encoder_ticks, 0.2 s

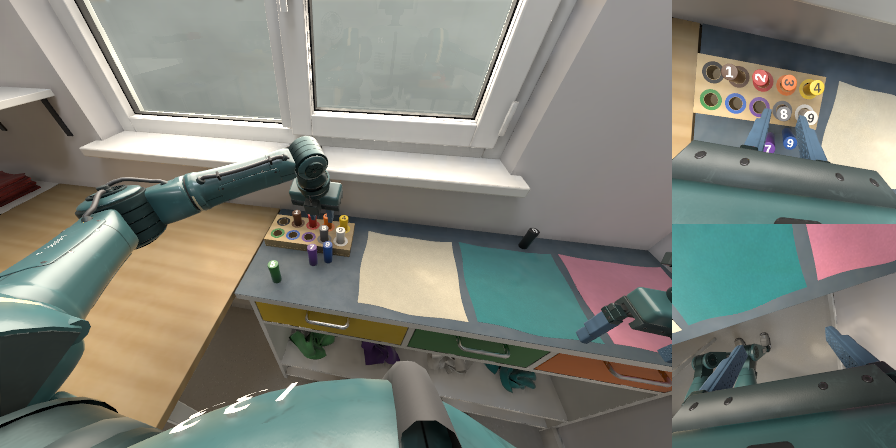R joints 31 72 -31 106 75 -96 25, 400 -413 878, 0 0 -100, 0 -100 0, 110. L joints 71 37 -72 93 60 -85 54, 563 181 900, 33 1 -94, 3 -100 0, 35. Torso joints 368. Base. Head 15 42. Camera 110 22 1303, 72 19 -67, 26 -97 0
2401,2863,1700,3254,2906,957,2328,110,2858,2474,1229,3105,2726,1076,2657,35,368,0,0,2048,2219,2525

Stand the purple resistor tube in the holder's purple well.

2401,2863,1700,3254,2906,957,2328,110,2852,2506,1234,3144,2749,1094,2581,35,368,0,0,2048,2219,2525
